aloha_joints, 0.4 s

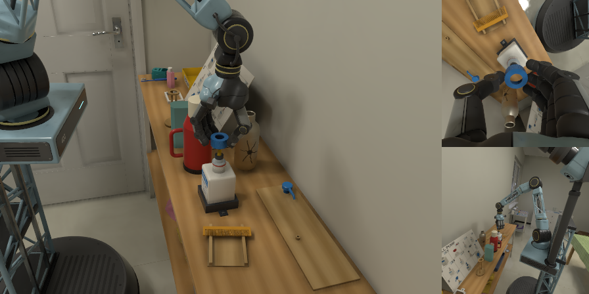R joints 45 24 40 117 -18 50 -145, 592 -100 218, -5 2 -100, -87 49 6, 42, tips 0 -33 175, 30 29 177, 0 33 178, -30 29 177. Torso joints 495. Base. Camera 500 -932 714, 10 84 -53, 100 -9 4
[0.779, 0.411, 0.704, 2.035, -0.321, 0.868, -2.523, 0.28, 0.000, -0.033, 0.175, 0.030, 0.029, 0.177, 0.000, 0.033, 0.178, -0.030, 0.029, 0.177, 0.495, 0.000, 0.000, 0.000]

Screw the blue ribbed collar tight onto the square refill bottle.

[0.751, 0.470, 0.672, 2.044, -0.363, 0.822, -2.494, 0.18, 0.000, -0.029, 0.174, 0.030, 0.030, 0.177, 0.000, 0.028, 0.177, -0.030, 0.029, 0.177, 0.495, 0.000, 0.000, 0.000]
